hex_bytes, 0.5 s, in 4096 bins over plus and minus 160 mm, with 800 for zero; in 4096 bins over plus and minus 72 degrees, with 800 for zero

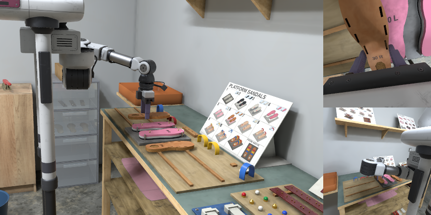R -54 426 1530, 0 100 0, 33 0 -94, 57. Base. Camera 508, 1 25 97, 100 -6 0

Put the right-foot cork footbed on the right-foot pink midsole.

86BDC47F080080080092A800800800
